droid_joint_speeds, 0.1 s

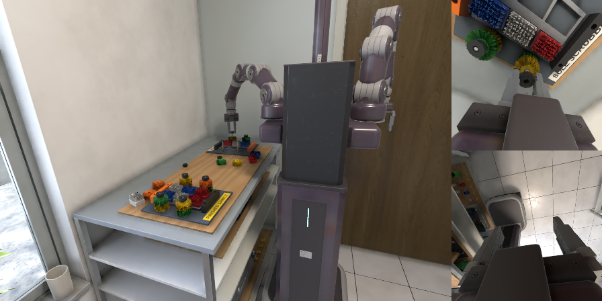R joints 20 6 28 126 0 20 -20, 307 -276 191, 0 0 -100, 0 -100 0, 94. L joints 44 55 18 59 0 47 156, 432 545 108, 0 -1 -100, -35 94 -1, 28. Torso joints 784. Base. Camera -1042 -30 494, 87 37 -31, 38 -92 -5

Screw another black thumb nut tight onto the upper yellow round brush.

[0.00, 0.00, 0.00, 0.00, 0.00, 0.00, 0.00, 0.00, 0.01, 0.05, 0.01, -0.03, 0.00, -0.03, -0.01, 1.00, 0.000, 0.000, 0.000, 0.00]
